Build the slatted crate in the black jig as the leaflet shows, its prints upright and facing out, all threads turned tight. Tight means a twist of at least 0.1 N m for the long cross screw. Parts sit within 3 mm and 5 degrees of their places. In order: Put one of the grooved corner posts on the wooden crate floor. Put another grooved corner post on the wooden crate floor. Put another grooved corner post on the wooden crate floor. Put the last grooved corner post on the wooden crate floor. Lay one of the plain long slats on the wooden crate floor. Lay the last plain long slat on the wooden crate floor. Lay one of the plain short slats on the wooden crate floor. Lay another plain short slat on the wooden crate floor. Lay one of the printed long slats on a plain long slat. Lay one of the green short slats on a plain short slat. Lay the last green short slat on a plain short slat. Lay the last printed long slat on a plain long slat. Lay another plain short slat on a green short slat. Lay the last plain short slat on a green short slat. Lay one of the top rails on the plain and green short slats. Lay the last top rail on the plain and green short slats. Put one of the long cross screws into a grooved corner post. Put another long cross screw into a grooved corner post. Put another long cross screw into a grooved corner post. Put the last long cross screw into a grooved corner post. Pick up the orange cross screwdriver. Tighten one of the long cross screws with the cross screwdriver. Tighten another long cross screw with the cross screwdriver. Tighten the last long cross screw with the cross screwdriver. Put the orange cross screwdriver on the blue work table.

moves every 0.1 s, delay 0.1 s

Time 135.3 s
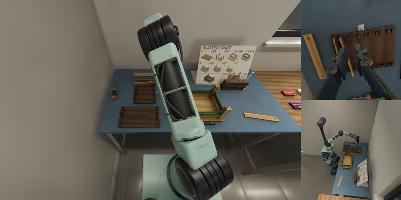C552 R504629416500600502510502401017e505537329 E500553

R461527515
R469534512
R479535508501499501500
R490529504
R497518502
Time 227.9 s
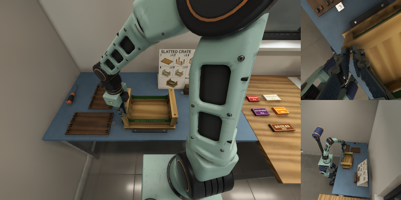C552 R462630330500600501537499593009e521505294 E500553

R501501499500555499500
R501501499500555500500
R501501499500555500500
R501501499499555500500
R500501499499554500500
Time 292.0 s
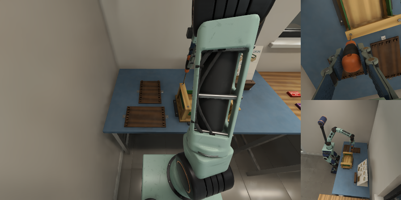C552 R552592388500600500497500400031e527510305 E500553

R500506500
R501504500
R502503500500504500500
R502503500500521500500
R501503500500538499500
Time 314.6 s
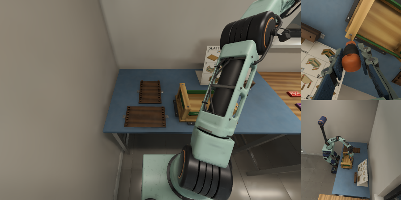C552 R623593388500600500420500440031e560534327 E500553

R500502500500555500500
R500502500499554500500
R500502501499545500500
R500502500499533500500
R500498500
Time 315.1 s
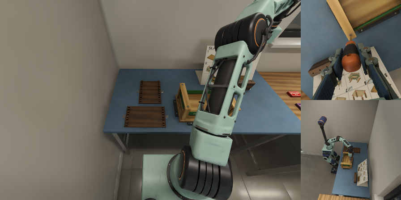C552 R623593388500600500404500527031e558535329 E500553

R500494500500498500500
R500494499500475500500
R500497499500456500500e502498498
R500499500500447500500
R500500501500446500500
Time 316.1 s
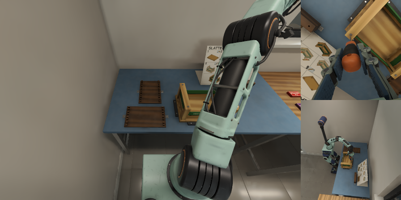C552 R623591388500600500456500410031e561533326 E500553

R500500500500446500500
R500500500500446500500
R500500499500446500500
R500499500500447500500e502498497
R500500500500446500500
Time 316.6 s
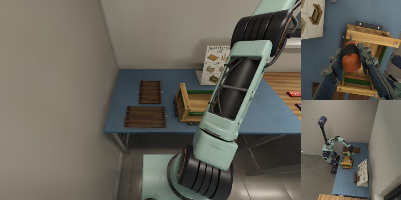C552 R623591388500600500553500415031e564531323 E500553

R499500500500445500500
R500500500500446500500
R500500500500446500500
R500500500500445500500
R500499500500446500500
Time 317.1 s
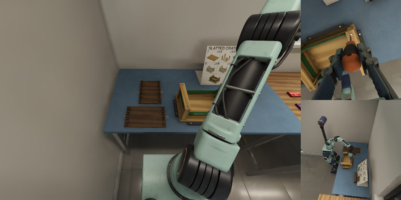C552 R623592388500600500600500500031e566530321 E500553

R500499500500445500500
R499500500500445500500
R500500500500447500500
R500500500500457500500
R500500500500467500500
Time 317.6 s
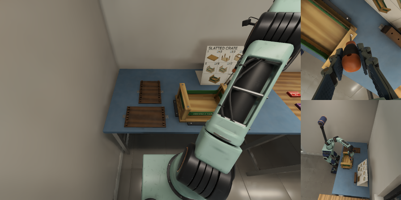C552 R623591388500600500554500584031e569530319 E500553

R500500500501481500500
hold
hold
hold
R500500500
R500502499
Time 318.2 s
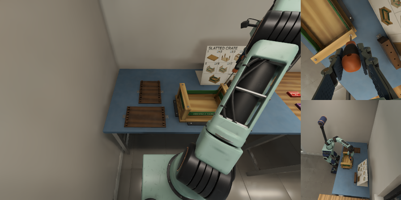C552 R623592388500600501533499594031e570529317 E500553

R501505499
R500506500499503500500
R500506500499522500500e494502505
R499506500499543500500
R499506500499554500500
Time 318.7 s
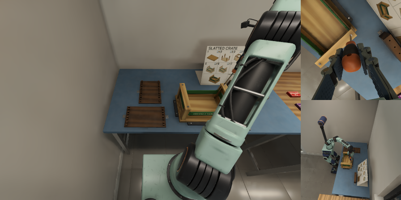C552 R623592388500600501553499585031e569529318 E500553

R499506500499556500500
R500506500499556501500
R500506500499556501500
R499506500499555501500
R499506500499556501500
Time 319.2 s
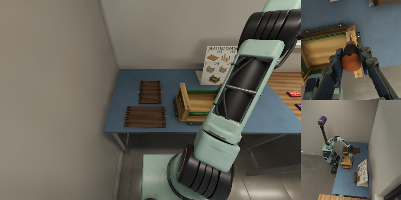C552 R623592388501600501600499498031e566529320 E500553

R499506500499557501500
R499506500499556501500
R499506500499555501500
R499506500499556502500
R499505500499556502500e495508509
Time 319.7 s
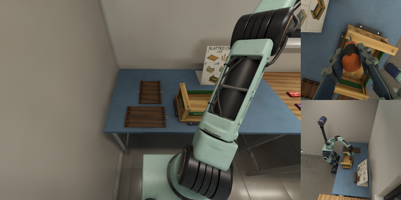C552 R623592388501600501550500413031e563530323 E500553

R499505501499556501500
R499505501499556501500
R499505500499555501500
R499505500500555501500
R499505500500556501500
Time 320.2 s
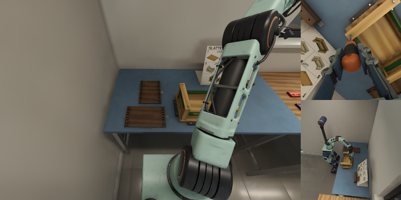C552 R623592388501600501451501413031e561533326 E500553

R499505501499556501500
R499505501499554501500
R499505501499545501500
R499505500500534500500
R499505500500519501500
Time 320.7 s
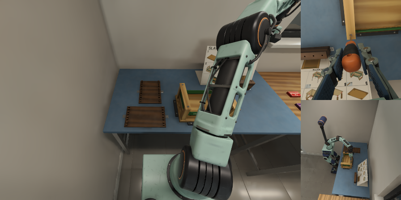C552 R623593388501600500401501487031e559534328 E500553

R500505501499507501500
R500505501
hold
R499505500500500500500
R499505500500498500500
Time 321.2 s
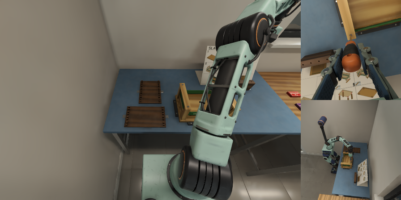C552 R623593388501600500400501498031e559535329 E500553

R500504501499496501500
R500500501499497501500
R500495500
R499490496500501500500
R499490494500503500500e495497498
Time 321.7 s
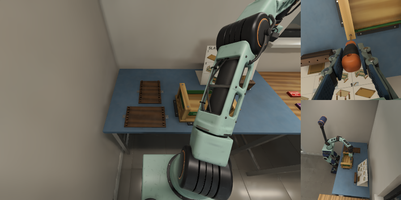C552 R622591387500600500400500494031e559535328 E500553

R499496495500503500500
R499502498
R499503500
hold
hold
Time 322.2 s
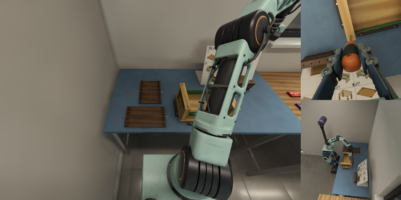C552 R622590386500600500400500497031e557534328 E500553

R500500500
hold
R500502504
R501504507
R501504506
R500503504
R500503501
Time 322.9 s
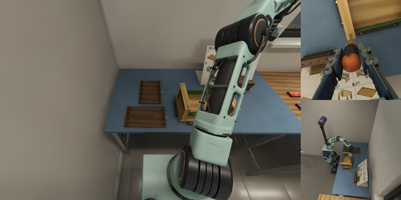C553 R622592388500600499400500497031e559536329 E500553

R500504500
R500505500
R500504500
R500503499
R500503498500504501500
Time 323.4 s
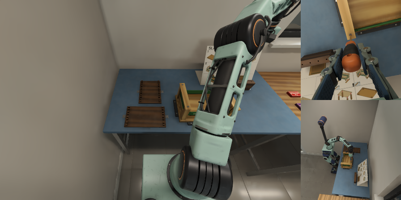C552 R622593388501600500400501497031e558536330 E500553

R500503498500521501500
R500503499499538501500
R500503500498539501500
R499503500498531501500
R499503499499517500500
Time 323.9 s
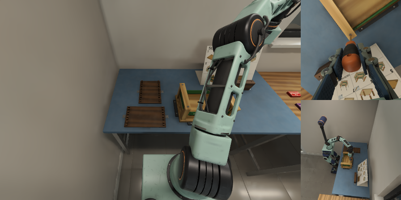C552 R623593388500600501408500539031e558536330 E500553

hold
R500503499499502501500
hold
hold
R499498500499497501500
